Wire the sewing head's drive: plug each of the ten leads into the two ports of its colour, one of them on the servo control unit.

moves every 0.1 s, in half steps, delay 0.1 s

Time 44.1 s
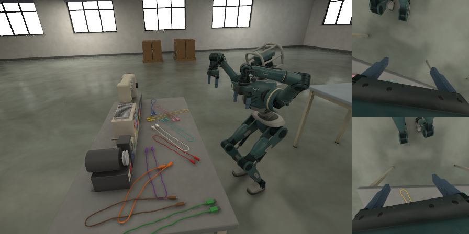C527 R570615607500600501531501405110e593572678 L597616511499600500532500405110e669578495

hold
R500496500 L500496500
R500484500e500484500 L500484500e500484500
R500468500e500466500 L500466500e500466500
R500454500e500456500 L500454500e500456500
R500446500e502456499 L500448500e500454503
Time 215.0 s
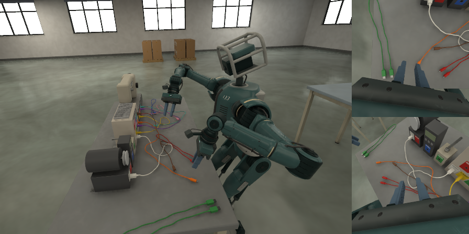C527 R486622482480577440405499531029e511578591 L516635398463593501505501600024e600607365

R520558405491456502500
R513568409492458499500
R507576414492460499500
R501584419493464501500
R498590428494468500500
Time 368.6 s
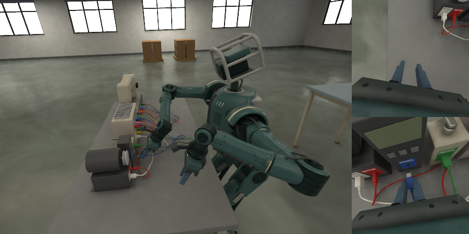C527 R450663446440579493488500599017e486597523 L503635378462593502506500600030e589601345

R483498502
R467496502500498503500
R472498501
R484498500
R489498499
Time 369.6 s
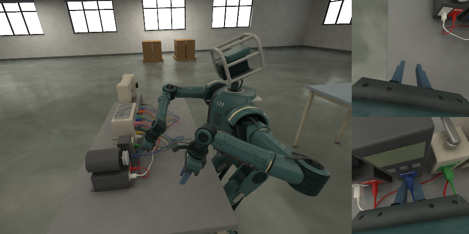C527 R442662446439579493487500599017e486597522 L503635378462593502506500600030e589602345

R466502495
R465502496
hold
R470502497
R485502498
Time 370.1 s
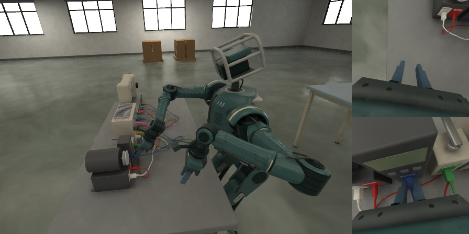C527 R441662446440580493487499599017e486598521 L504635378462592502506500600030e590602345

R497502500
R502502499
hold
R500502500
hold
R500502500500500500516
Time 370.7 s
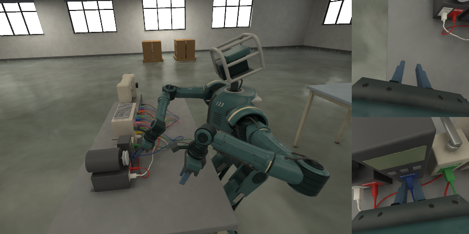C527 R441662446439579492487500599017e486598522 L503635378462593502506500600030e589602345

hold
hold
hold
R501498502 L498500501500500500504
R506492500 L494502505
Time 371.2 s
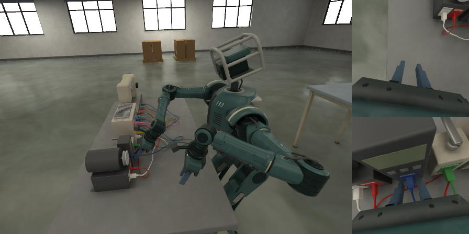C527 R441662446439579492487500599033e486598522 L503635378462593502506500600030e589602345

R511482506 L484506512
R524460524 L460514527500498503500
R537440545500498497500 L438522544500496506500
R541432573500496494500 L420530557501494510500
R541436598502496493500e513446609 L410534564500490516500
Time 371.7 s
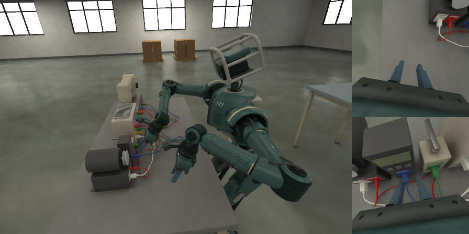C527 R448652453440579492486500599033e486592529 L492639385460591502504500600034e578605344

R540444612501496492500 L407534566500488518500
R539452617502496490500 L408532565500486521500
R538460621504494489500 L408532565499486523500
R537466624504494489500 L411534562499488520500
R537472624502494487500e567498625 L417532551498490515500e421530543
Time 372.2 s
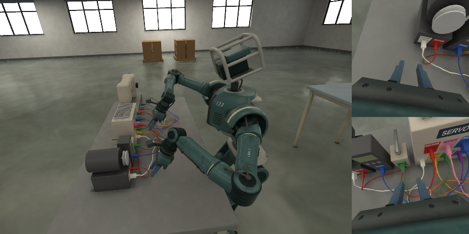C527 R458638485447584490481500598033e493582561 L467648403444583496492500600034e549616349

R537474624502494487500e577506621 L427532541498492513500
R539478626504494489500e588518615 L443528523
R540482627504494489500e597530607 L460524509
R540488627504494489500e603542596 L477514501
R539490629504494489500e610548582 L492506499
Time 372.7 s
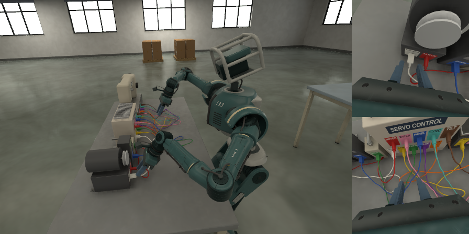C527 R469632519456589489476500597033e515586593 L451655411439579493488500599034e534623358

R539496629504494489500e613552568
R539502623503496492500 L499500498
R535508613502496493500
R531512598
R522512574502500496500
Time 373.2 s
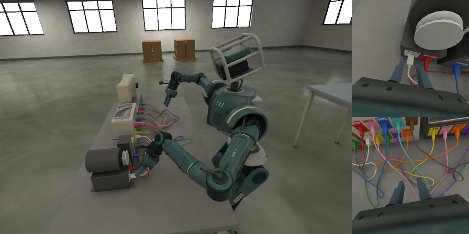C527 R478632551463592488471501596033e545601610 L450656410439579493488500599034e533623359

R515510551503500497500
R508506527
R503504513
hold
R500500503
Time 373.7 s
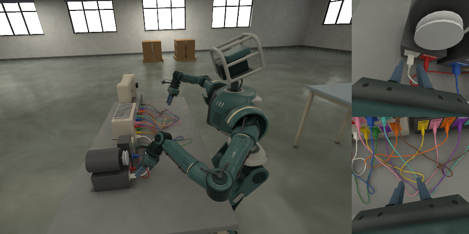C527 R481634561464593489471500596033e556608612 L450656410439579493488500599034e533623359

hold
hold
L496506498500500500496
L489512496
L480518496
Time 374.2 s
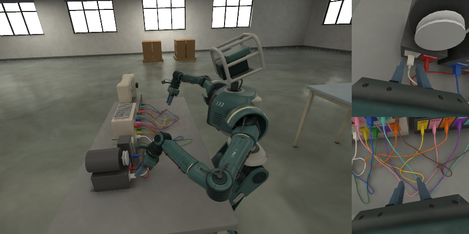C527 R481634561464593489471500596033e556608612 L450657410439579493488500599030e533623359

L478522496
L485516498
L492508499
hold
hold
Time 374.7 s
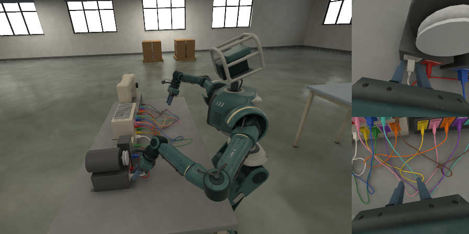C527 R481634561464593489471500596033e556608612 L445660410439579493488500599030e532625360

L500500500498500501471
hold
hold
hold
hold
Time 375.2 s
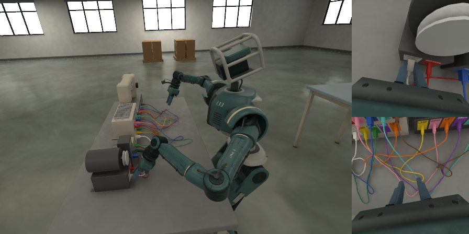C527 R481634561464593489471500596033e556608612 L445660409438578492488500599017e531625360

hold
L494500500
L490500498
L483500496
L478500496
L475500496
L471500494
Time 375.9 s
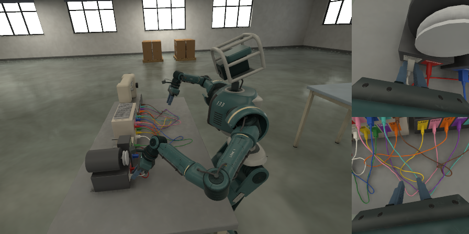C527 R482633561464593489471500596033e556608612 L445660409440579492488501599017e531625361

hold
L472500495
L487500498
L502500499
L503500500
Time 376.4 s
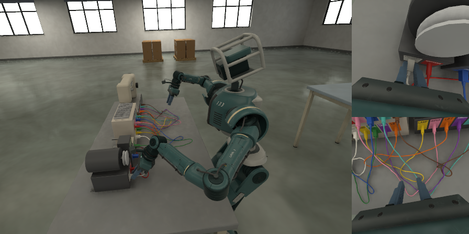C527 R481634561464593489471500596033e556608612 L445660409439579492488500599017e531625360

L503500500
hold
hold
L503500500500500500516
hold
hold
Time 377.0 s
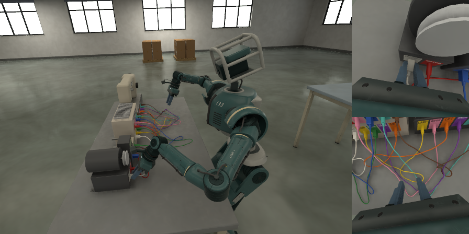C527 R481634561464593489471500596033e556608612 L445660409438578492488500599018e532625360

hold
hold
hold
R505500503 L503496500
R515500508 L508490501
R533502519502500496500 L524470500
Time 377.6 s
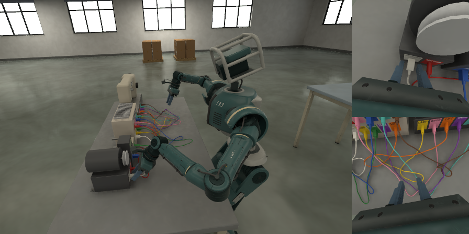C527 R482634561464593489471500596033e556608612 L446660409438578492488500599033e532625360

R553508530504500486500 L546446497500500497500
R562510534504500483500 L566426490502502493500
R556508530504500486500 L583418480502506487500
R541506522502500490500e526520496 L594418473502508485500
R522506513502500496500e513520497 L598422467503508482500
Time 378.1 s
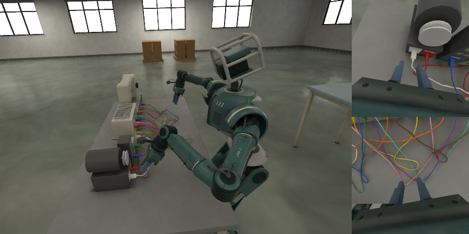C527 R496635569474596492471500596033e567615612 L463643406443582495491500600033e542616352

R508504506e506508498 L602430458501508480500
L602438450501510477500
L604448443501510477500
L606460436501510477500
L605478429500510479500
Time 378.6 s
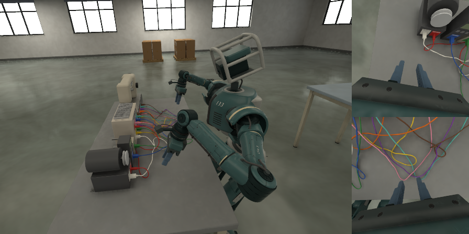C527 R498636570475597492471500596033e568616612 L491626393459591500499500600033e565606344

L604500424498508480500
L598520430500506484500
L582538441501506489500e628480521
L562544456499504493500
L540538470499502496500
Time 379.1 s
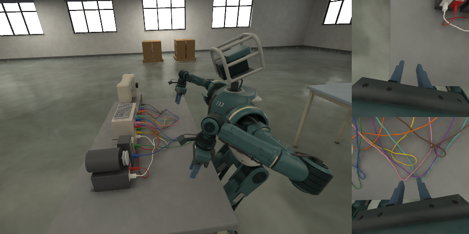C527 R498636570475597492471500596033e568616612 L515629377472596502505500600033e595601346

L524526482
L511514491
L505506496
hold
hold
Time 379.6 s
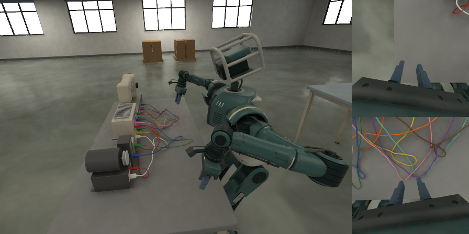C527 R498636570475597492471500596033e568616612 L521636372474596502506500600033e605599350

hold
hold
hold
hold
hold
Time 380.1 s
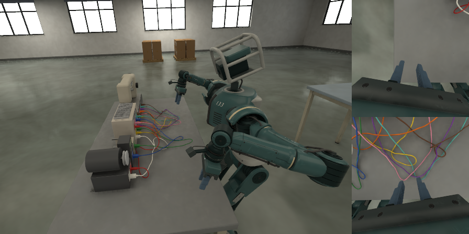C527 R498636570475597492471500596033e568616612 L521636372474596502506500600033e605599350

hold
hold
hold
hold
hold
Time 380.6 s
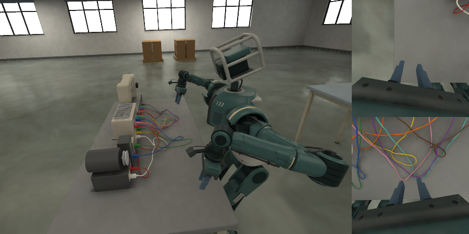C527 R498636570475597492471500596033e568616612 L521636372474596502506500600033e605599350

done
